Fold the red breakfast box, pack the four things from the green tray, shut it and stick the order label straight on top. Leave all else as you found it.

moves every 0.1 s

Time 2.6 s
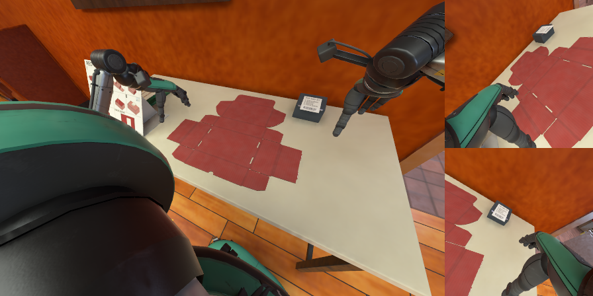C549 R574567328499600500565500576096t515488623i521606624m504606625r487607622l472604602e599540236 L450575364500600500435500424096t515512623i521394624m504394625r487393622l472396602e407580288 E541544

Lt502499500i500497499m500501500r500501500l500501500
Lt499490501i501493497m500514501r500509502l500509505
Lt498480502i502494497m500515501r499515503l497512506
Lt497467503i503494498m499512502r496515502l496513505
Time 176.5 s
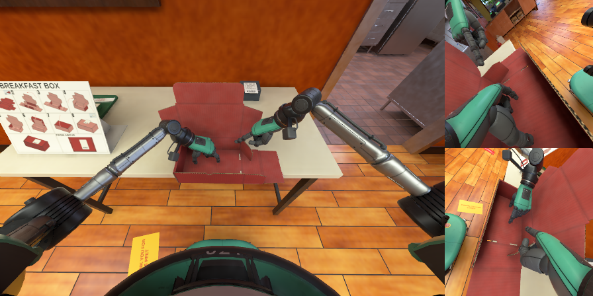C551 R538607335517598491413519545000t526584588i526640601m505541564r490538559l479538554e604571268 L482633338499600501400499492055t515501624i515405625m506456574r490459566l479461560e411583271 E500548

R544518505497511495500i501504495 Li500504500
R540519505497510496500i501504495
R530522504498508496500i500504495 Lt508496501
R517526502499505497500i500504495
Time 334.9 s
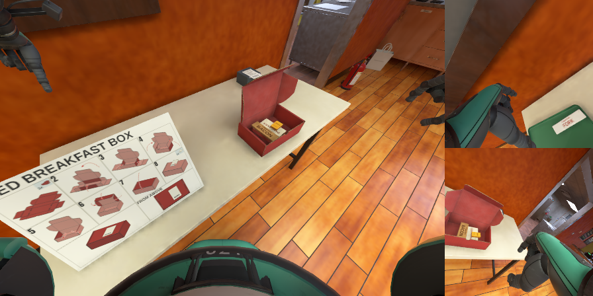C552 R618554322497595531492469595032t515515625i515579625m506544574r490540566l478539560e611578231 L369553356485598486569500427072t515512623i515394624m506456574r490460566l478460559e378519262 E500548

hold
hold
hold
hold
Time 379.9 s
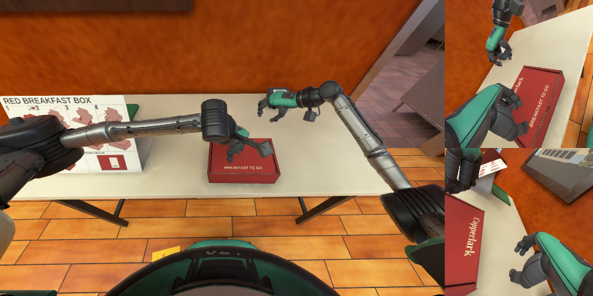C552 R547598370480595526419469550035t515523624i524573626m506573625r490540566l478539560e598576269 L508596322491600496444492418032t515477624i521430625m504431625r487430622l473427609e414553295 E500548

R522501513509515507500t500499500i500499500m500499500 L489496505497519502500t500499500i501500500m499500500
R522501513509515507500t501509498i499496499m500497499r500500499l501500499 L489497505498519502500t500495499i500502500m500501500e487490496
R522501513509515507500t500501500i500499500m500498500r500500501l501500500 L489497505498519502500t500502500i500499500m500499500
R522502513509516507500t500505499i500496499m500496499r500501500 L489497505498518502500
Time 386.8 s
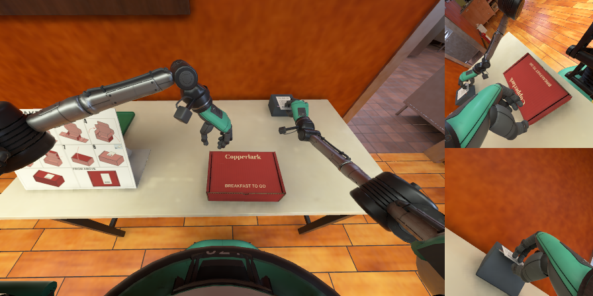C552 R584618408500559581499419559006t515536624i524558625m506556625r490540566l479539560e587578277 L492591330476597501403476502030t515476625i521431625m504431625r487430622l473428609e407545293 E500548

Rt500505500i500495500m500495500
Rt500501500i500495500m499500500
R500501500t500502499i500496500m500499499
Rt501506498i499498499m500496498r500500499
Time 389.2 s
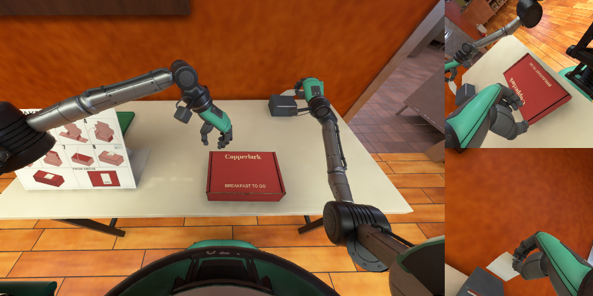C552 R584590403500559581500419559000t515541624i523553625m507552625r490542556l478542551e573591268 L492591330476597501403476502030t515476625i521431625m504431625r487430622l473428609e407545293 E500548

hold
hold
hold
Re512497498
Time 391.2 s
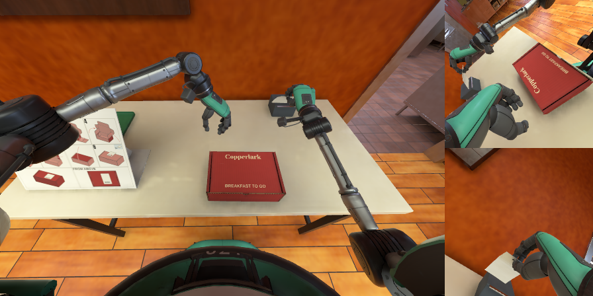C552 R569589387500559581500419559000t515541624i523553625m507552625r490542556l478542551e584594254 L491593349476597500403476502030t515476625i521431625m504431625r487430622l473428609e416545298 E500548

R463497462 L499500511
R463496461500500501500
R463496461 L500499499
R464497462
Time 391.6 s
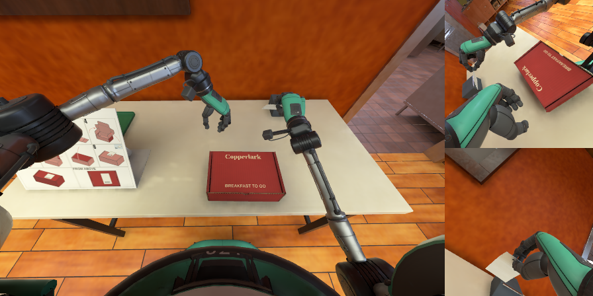C551 R554588372500559581501419559000t515541624i523553625m507552625r490542556l478542551e575601241 L491593350476597500403476502030t515476625i521431625m504431625r487430622l473428609e417545298 E500548

R464498463e478508469
R464498463e487504471
R464497462t499505498i499498499m499497498r500501500e495501473
R464497461e498499475
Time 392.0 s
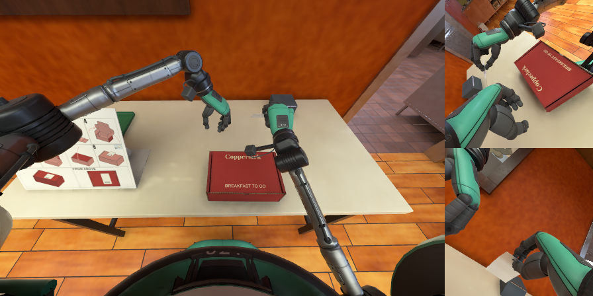C552 R539586356501559581500419559000t515541624i523553624m506552625r490542556l478542551e569603228 L491593350476597500403476502030t515476625i521431625m504431625r487430622l473428609e417545298 E500548

R464498462e498498476
R464498462e496498478
R466498465e499497482
R478499477500501500500e502498491
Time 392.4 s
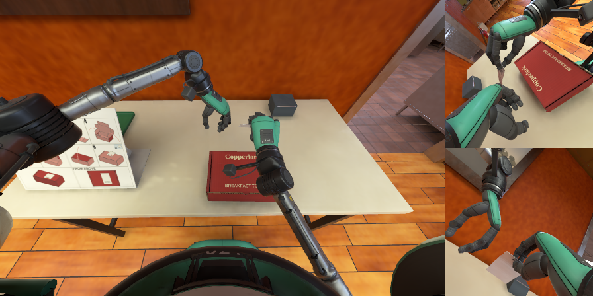C552 R525585341501559581500419558000t515541624i523553624m506552624r490543556l478542551e567602219 L491593350476597501403476502030t515476625i521431625m504431625r487430622l473428609e417545298 E500548

Re503499498
hold
hold
hold
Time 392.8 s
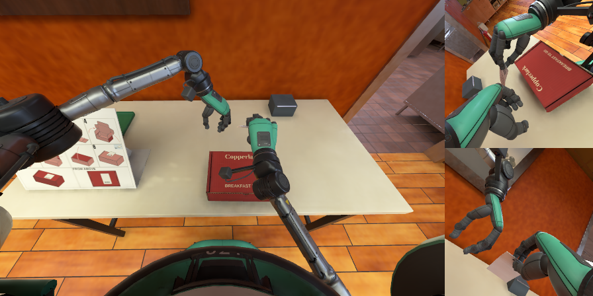C552 R524586340502558581501419558000t515541624i523553624m506552624r490543556l478542551e568602218 L491593350476597501403476502030t515476625i521431625m504431625r487430622l473428609e417545298 E500548

hold
B496500500
B483500500
B467500500
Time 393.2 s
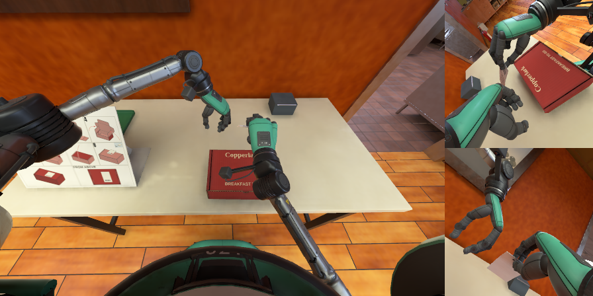C552 R524586340501559581501419559000t515541624i523553624m506552624r490543556l478542551e568602218 L491594349476597500403476502030t515476625i521431625m504431625r487430622l473428609e417545297 E500548

B456500499
B455501499
B463501499
B480500500
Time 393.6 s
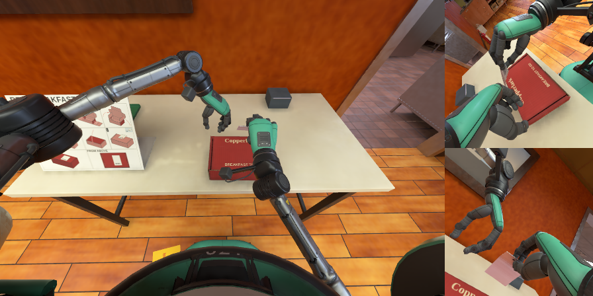C551 R524585341501558582501418558000t515541624i523553624m506552624r490543556l478542551e568602222 L491592351476597502403476501030t515476625i521431625m504431625r487430622l473428609e417545302 E500548

hold
hold
hold
hold
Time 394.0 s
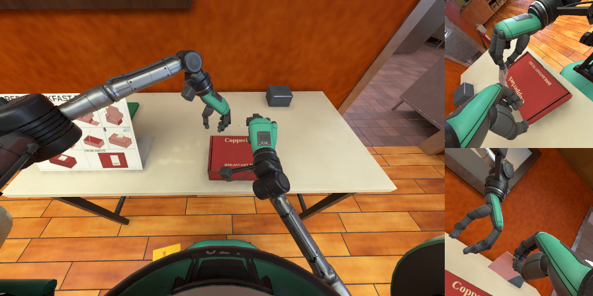C552 R524586340501559581501419559000t515541624i523553624m506552624r490543556l478542551e568602217 L491593350476597500403476502030t515476625i521431625m504431625r487430622l473428609e417545297 E500548

hold
hold
hold
hold
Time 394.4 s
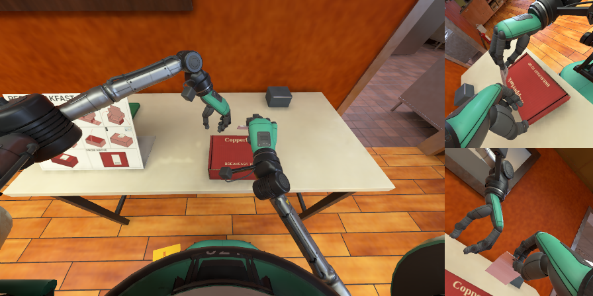C552 R524586340501558581501419558000t515541624i523553624m506552624r490543556l478542551e568602218 L491593350476597501403476502030t515476625i521431625m504431625r487430622l473428609e417545298 E500548

hold
L500499499
R500503496500499499500
R501517490500497497500
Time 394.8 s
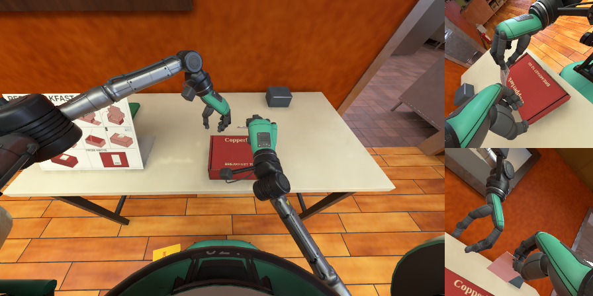C551 R524587340501558581499419558000t515541624i523553624m506552624r490543556l478542551e569602218 L491593350476597501403476502030t515476625i521431625m504431625r487430622l473428609e417545298 E500548

R502526486500496496500
R501519489
hold
hold
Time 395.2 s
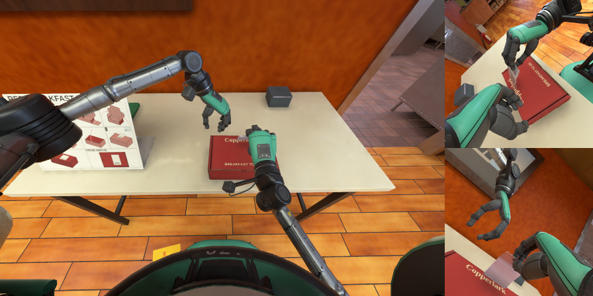C551 R525593336500558581495419558000t515541624i523553624m506552624r490543556l478542551e570600212 L491593350476597501403476502030t515476625i521431625m504431625r487430622l473428609e417545298 E500548

hold
hold
hold
R501499500
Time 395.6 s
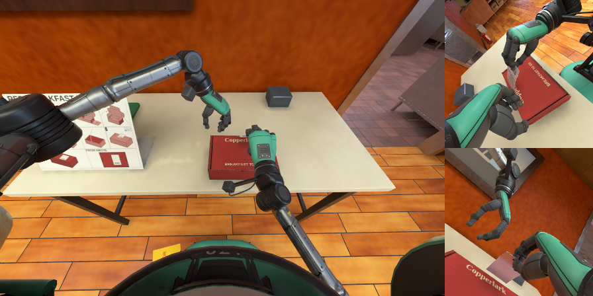C552 R525593336501559581495419558000t515541624i523553624m506552624r490543556l478542551e570600212 L491593350476597501403476502030t515476625i521431625m504431625r487430622l473428609e417545298 E500548

hold
hold
R500506497t498505499
R500512494500501499500
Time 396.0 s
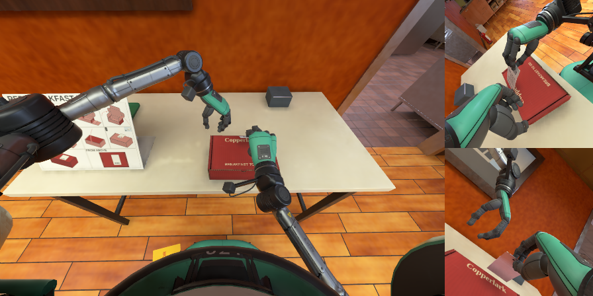C552 R525595335501559581495419559000t514541624i523553624m506552624r490543556l478542551e570600211 L491593350476597501403476502030t515476625i521431625m504431625r487430622l473428609e417545298 E500548

R500515495
R499513497
R500513498 L501502499
R500513496 L504505499
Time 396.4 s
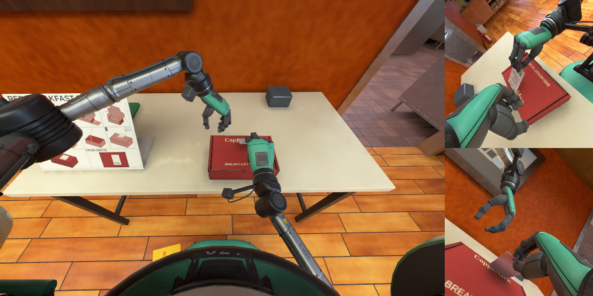C552 R525600334502559581495419559000t514541624i523553624m506553625r490543556l478542551e568599207 L491593350476597501403476502030t515476625i521431625m504431625r487430622l473428609e417545298 E500548

R500512495 L510512497
R499512494 L516517496
R500512493 L520517495
R500511493 L520513495
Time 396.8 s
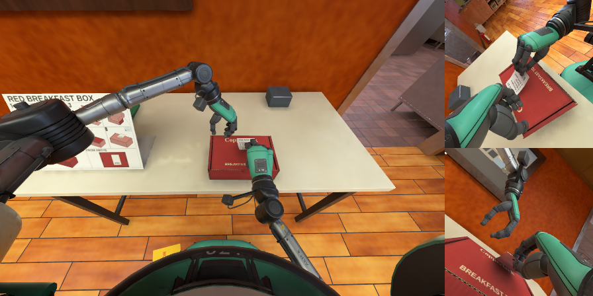C552 R525605331502558581495419558000t514541624i523553624m506553625r490543556l478542551e568598204 L498600348476597500403476502030t515476625i521431625m504431625r487430622l473428609e421548299 E500548

R500512493 L521510496
R500512494 L523509496
R500510495 L527510497
R500508496 L529512497
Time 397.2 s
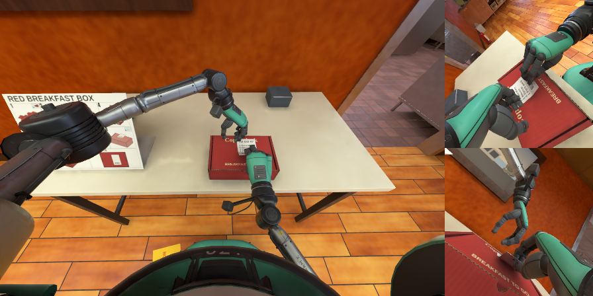C552 R525610329502558581495419558000t514541624i523553624m506552625r490543556l478542551e570597203 L508604347476597500403476502030t515476625i521431625m504431625r487430622l473428609e429550301 E500548

R500505498 L531513497
L529513497
Rt500505498i500497500 L518512498e516501502
L507511499
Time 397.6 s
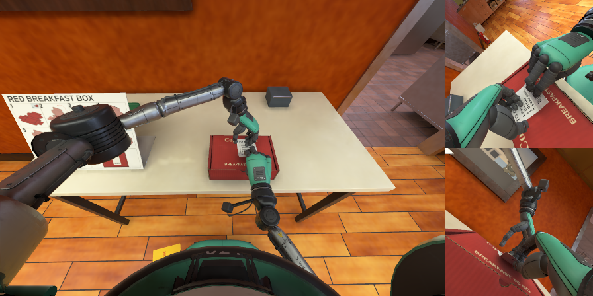C552 R525611329502559581495419559000t514541624i523553625m506552625r490543556l478542551e570597203 L517610346476597500403476502029t515476625i521431625m504431625r487430622l473428609e438552302 E500548

L500511501
L500511500
L499508500
Rt500507498 Li500497501
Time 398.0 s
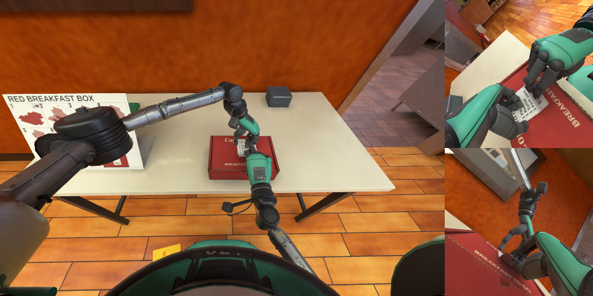C551 R525611329502559581495419559000t514540624i523553625m506552624r490543556l478542551e570597203 L518612347477597501403477502027t515476625i521434624m504432625r487430622l473428609e439553301 E500548

Li500496502m500498501
Li500495502
Rt500506498m500498500 L497505500i500494502
Rt500502500i500499500m500499500
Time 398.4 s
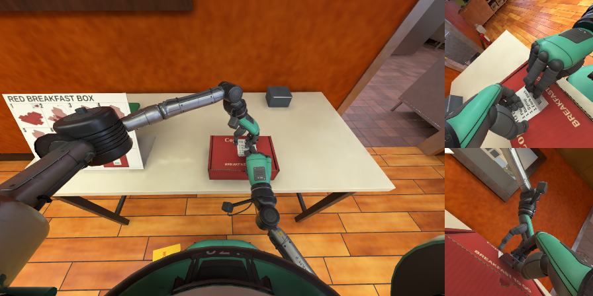C551 R525611329502559581495419559000t514540624i523553625m506552625r490543556l478542551e570597203 L518612347477597501403477502028t515476625i521434625m504432625r487430622l473428609e439553301 E500548

Rt500499500i500501500m500501500 Li500493502m500497501
Rt500499500i500502500
Rt500498500i500503500m500503500 Li500492502
Rt500498499i500503500m500503500 Lm499497501
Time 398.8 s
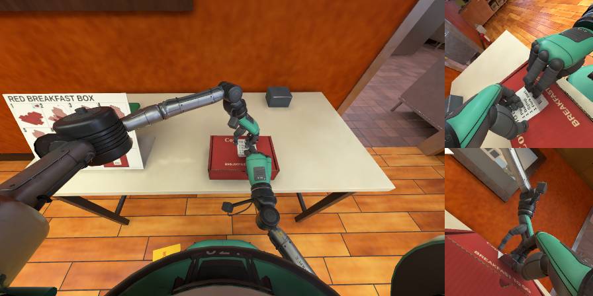C551 R525611329502558581495419558003t514536625i523555625m506554625r490543556l478542551e570597203 L518612347477597501403477502028t515476625i521433625m504431625r487430622l473428609e439553302 E500548

Rt500495499i500506500m500506500r500499501l500499501 Li500491501
Rt501489499i500511500m500511500r500498504l500500503
Rt501488499i500511500m500511501r500499504l500499504 Li501490501
Rt501490499r500499507l501497504
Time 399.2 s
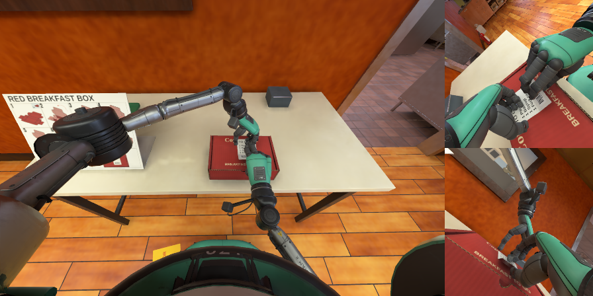C551 R525611329502558581495419558024t515526624i523566625m506565625r490541560l478541554e570597203 L518612347477597501403477502029t515476625i521433625m504431625r487430622l473428609e439553301 E500548

Rl501498505 Li501490502m500498502
Rm500502500r500499505l500500503 Li500489502
Rr500500502l500500503
Rr500500502
Li500489501
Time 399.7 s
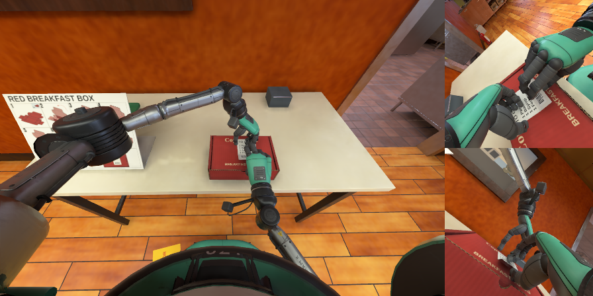C551 R525611329502558581495419558028t515524623i523567625m506568625r490540566l478539559e570597204 L518612347477597501403477502029t515476625i521432625m504431625r487430622l473428609e438553302 E500548

hold
Rt501498501 Li500489501
Li500489501
R500501499 Lm501497501
R500500496t500498501
R500499492t500498501
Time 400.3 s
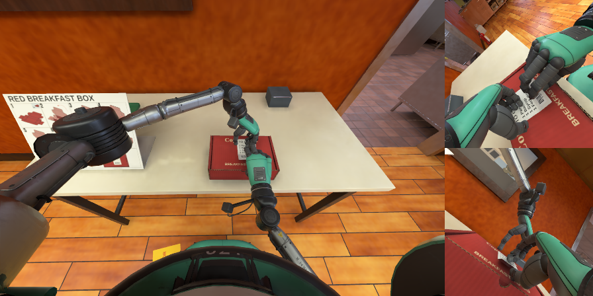C551 R525611328502558581495419558028t515524624i523567625m506568625r490540566l478539559e570597203 L518612347477597501403477502030t515476625i521430625m504431625r487430622l473428609e438553302 E500548

R501499489t500499501
R501499487
R500498486t500501501 Li500491502
R502497486t500502500 Lm500498501
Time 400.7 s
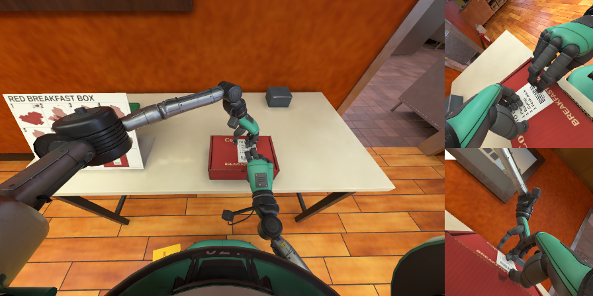C551 R525610323502558581495419558029t515523625i523567625m506568625r490540566l478539559e573594199 L518611347477597501403477502030t515476625i521430625m504430625r487430622l473428609e438553302 E500548

R512495490t500503499
R524491495t500502499
R530489497
R528489497 L499506500m499498501
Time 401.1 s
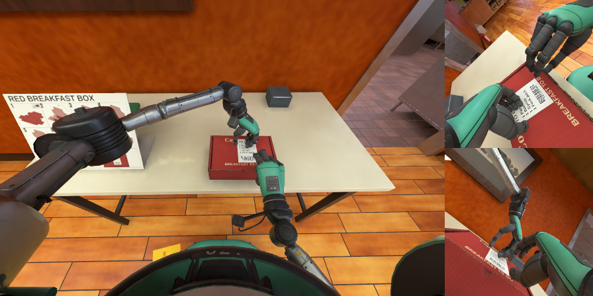C551 R533606319502558581495419558026t515526624i523567625m506568625r490540566l478539559e580590195 L518611347477597501403477502030t515476625i521430626m504430626r487430622l473428609e438553302 E500548

R518493499 L499498499
L499491496
R501499501500501500500 L500491486i501494501m500500499
L499495476500499501500i500505499m500502499
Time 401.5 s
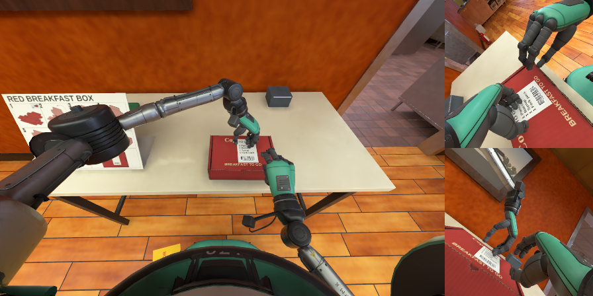C552 R537605318502558581495419559026t515526624i523567625m506568625r490540566l478539559e582587193 L518609344476597501403476502036t515476625i521421627m504428626r487430622l473428609e436552301 E500548

L498499470i500509499
L499501471
L500504481i500504499
L500508492i500502499
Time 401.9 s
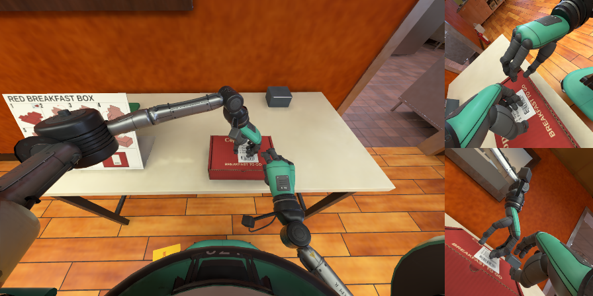C551 R537604318502558581495419558026t515526624i523567625m506568625r490540566l478539559e582587193 L518609334476597501403476501030t515476625i521430626m504430625r487430622l473428609e431553300 E500548

L500509497
L500509498
L500506498
hold
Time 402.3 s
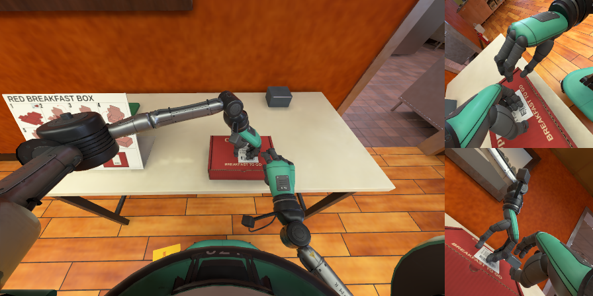C551 R537604318502558581495419558026t515526624i523567625m506568625r490540566l478539559e582587193 L518612333476597501403476501029t515476625i521432625m504432625r487430622l473428609e431555300 E500548

Li500498501m501499501
Lm501498501
R503499501t500497500i500503500m500503500 L498501500t500503500i500495501m501495501r500498500l500498500
R518492508t500491500i500509500m500509500 L498491500t500508500i500487501m500488501r500492500l500492500
R536485515t500486500i500514500m500514500 L497479500t500513500i500480500m500482500r500488500l500487500e496488503
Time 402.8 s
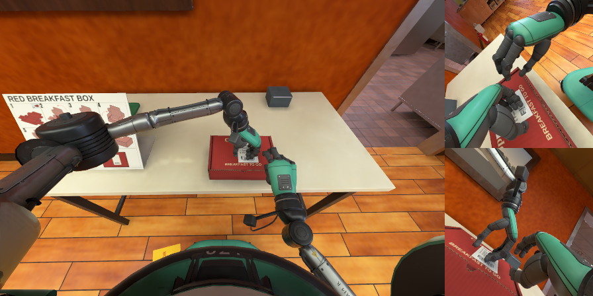C551 R540603320502558581495419558032t515523624i523570625m506571625r490540566l478539559e584587194 L518611332476597500403476501035t515478625i521428626m504428626r487428622l472426609e431554300 E500548

R545481518t500483500i500517500m500517500 L486472504t500517499i500481499m500482499r500484500l501486500e487484502
R547480518t500482500i500518500m500518500 L471473507t500518499i500484499m500484499r500482500l501487498
R546479518t500481500i500516500m500518500 L461474509t500519500i500488500m500485500r500481500l500488496
R542480517t500484500i500517500m500518500 L457475510t500518499i500485499m500484500r500481499l500489495
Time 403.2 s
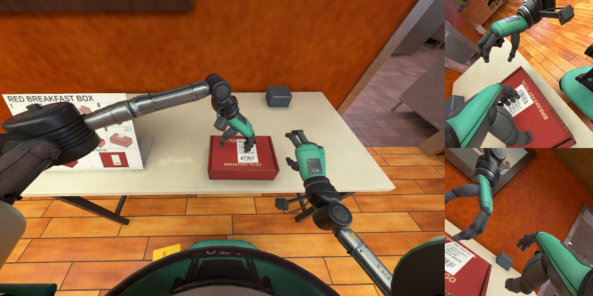C552 R559595327502558581495419558075t515502625i523592626m506592626r490540566l478539559e594582197 L508600335476597501403476501078t515499624i521406625m504406625r487406622l474410609e422549299 E500548

R526487511t500486499i500513499m500514500 L456475510t500513499m500488500
R510495505 L456475510
Ri500503499 L457475510i500498500l499494497
R500500499 L459477510r500499500l499494497e477487490
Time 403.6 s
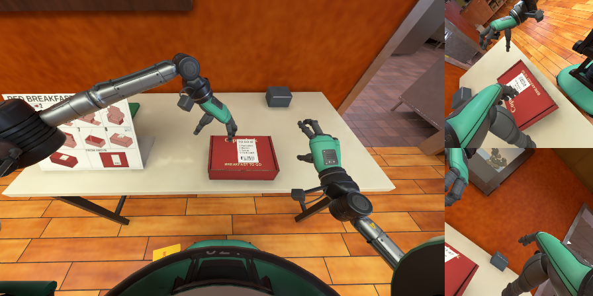C552 R566592330502558581495419558096t515489623i524605625m506606626r490540566l478539559e599579199 L489589339476597501403476501096t515512623i521394624m504394625r487394621l474403606e409545294 E500548

Rt500499500 L474486506l499494497
R500500500 L490495502l499494497
L500500500
hold
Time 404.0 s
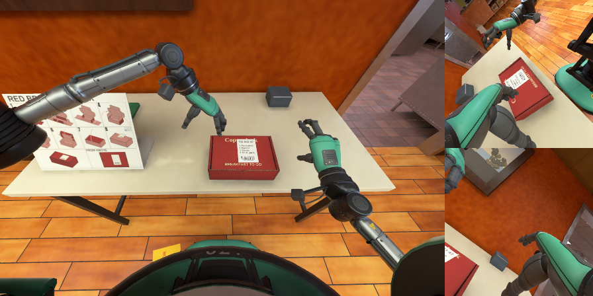C552 R567592330502558581495419558096t515488623i524606624m506606626r490540566l478539559e599580199 L483586340476597500403476501096t515512623i521394624m504394625r487393621l472397603e406542293 E500548

hold
hold
R499500499
hold
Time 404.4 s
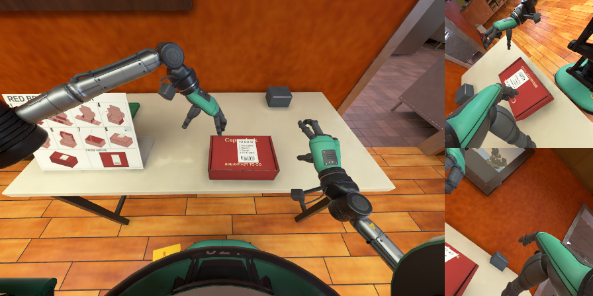C552 R566592330502558581495419558096t515488623i524606624m506606626r490540566l478539559e599580199 L483586340476597500403476501096t515512623i521394624m504394625r487393621l472396602e406542293 E500548

hold
hold
hold
hold
